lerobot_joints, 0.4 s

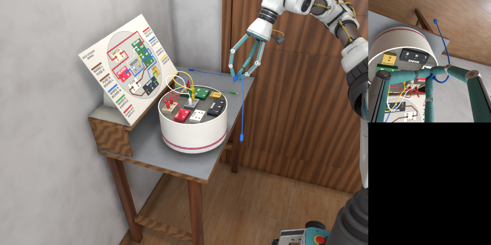R joints 135 79 -86 138 115 -78 -15, 490 -204 1036, 35 41 -84, 9 88 47, 5, tips 0 -6 197, 9 3 198, -10 5 198. Torso joints 197. Base. Camera 339 714 1553, 29 -73 -61, -94 -32 -7
{"j1.pos": 135.4, "j2.pos": 79.4, "j3.pos": -85.6, "j4.pos": 138.4, "j5.pos": 115.0, "j6.pos": -77.8, "j7.pos": -15.3, "grip.pos": 3, "thumb_x.pos": 0.0, "thumb_y.pos": -5.6, "thumb_z.pos": 196.5, "index_x.pos": 8.8, "index_y.pos": 2.8, "index_z.pos": 198.4, "middle_x.pos": -10.5, "middle_y.pos": 4.9, "middle_z.pos": 198.4, "t1.pos": 197.0, "forward.pos": 0.0, "left.pos": 0.0, "turn_left.pos": 0.0}

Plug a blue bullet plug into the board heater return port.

{"j1.pos": 131.3, "j2.pos": 68.5, "j3.pos": -87.9, "j4.pos": 124.7, "j5.pos": 117.4, "j6.pos": -74.6, "j7.pos": -4.5, "grip.pos": 2, "thumb_x.pos": 0.0, "thumb_y.pos": -3.4, "thumb_z.pos": 195.6, "index_x.pos": -11.2, "index_y.pos": 0.8, "index_z.pos": 191.4, "middle_x.pos": 8.4, "middle_y.pos": -0.2, "middle_z.pos": 191.3, "t1.pos": 196.5, "forward.pos": 0.0, "left.pos": -0.1, "turn_left.pos": 0.0}
